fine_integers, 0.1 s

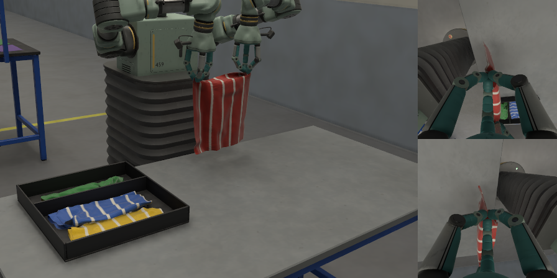R 434 -105 309, -14 0 -99, -88 45 13, 3, tips 0 -9 146, 8 4 146, -9 5 146. L 436 93 315, -4 2 -100, 94 33 -3, 0, tips 0 10 146, 4 -4 146, -5 -2 142. Base. Camera 1668 -1005 655, -74 58 -34, 60 80 4
43377,-10470,30898,15771,-25746,-1144,267,0,-873,14633,755,443,14635,-913,523,14647,43570,9298,31530,-17988,-25234,136,0,0,1025,14589,350,-403,14609,-546,-181,14175,0,0,0

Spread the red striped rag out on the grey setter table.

40152,-10452,30996,15465,-25491,-1524,3024,0,1675,12954,-2353,-1363,11968,2250,-1286,11974,40361,9314,31620,-16635,-25874,383,2427,0,-1349,13052,-2455,1394,11928,1631,939,12449,-6,-14,-1
